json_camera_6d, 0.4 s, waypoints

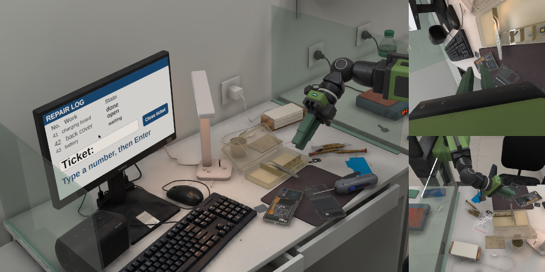R 266 19 1733, -53 82 -21, 49 49 72, 18. Camera 1010, -5 -87 -49
{"arm": {"position": [0.266, 0.019, 1.733], "rotation": [-0.696, -0.280, 0.661, 0.486, 0.494, 0.721], "gripper": 0.018}}

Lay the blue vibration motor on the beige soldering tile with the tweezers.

{"arm": {"position": [0.272, 0.103, 1.780], "rotation": [-0.696, -0.279, 0.661, 0.486, 0.494, 0.721], "gripper": 0.018}}
